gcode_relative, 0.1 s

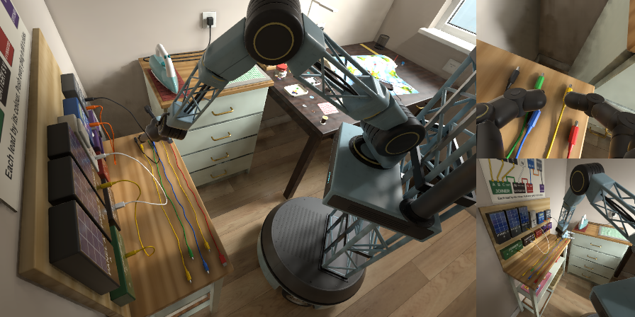R 905 103 793, 67 -36 -65, -38 -92 12, 22, tips 0 -24 157, 30 125 157, 0 21 160, -30 123 158. Base. Camera 335 702 1519, 18 -64 -75, -92 -37 10

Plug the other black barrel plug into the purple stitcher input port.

G91 G1 X11.0 Y13.0 Z-2.3
